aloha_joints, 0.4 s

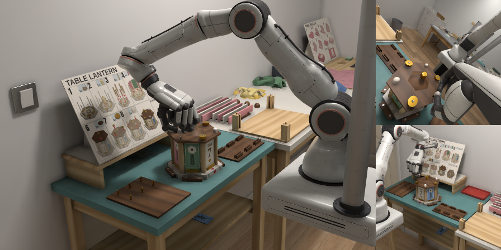R joints -14 37 78 -51 131 127, 543 88 163, -5 -1 -100, -94 -33 5, 2, tips 24 48 155, 26 80 157, 9 63 94, -14 59 85, -30 57 76. Torso joints 530. Base. Camera -337 1160 720, 58 -73 -35, -79 -61 -3
[-0.247, 0.644, 1.370, -0.889, 2.290, 2.218, 0.02, 0.024, 0.048, 0.155, 0.026, 0.080, 0.157, 0.009, 0.063, 0.094, -0.014, 0.059, 0.085, -0.030, 0.057, 0.076, 0.530, 0.000, 0.000, 0.000]

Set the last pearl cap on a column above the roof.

[-0.250, 0.649, 1.376, -0.886, 2.278, 2.232, 0.00, 0.025, 0.052, 0.154, 0.027, 0.077, 0.155, 0.009, 0.063, 0.094, -0.014, 0.059, 0.084, -0.030, 0.057, 0.076, 0.530, 0.000, 0.000, 0.000]
